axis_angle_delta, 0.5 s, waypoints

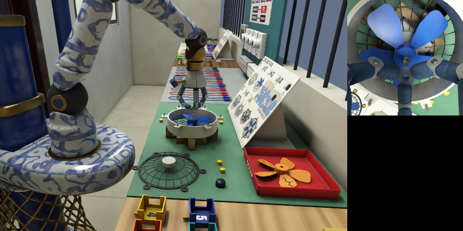R 359 291 917, 0 0 -100, -45 89 0, 16, tips 0 -16 132, 15 8 132, -14 7 132. Base. Camera 613 -569 1256, -33 87 -38, 93 36 1

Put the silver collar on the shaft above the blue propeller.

position: -0.1 0.0 -1.2; rotation: 0.41 -0.21 -0.89 0.1; gripper: 0.2; thumb: 0.0 0.3 -0.2; index: -0.6 -0.3 -0.4; middle: 0.5 -0.2 -0.3
base: 0.0 0.0 0.0
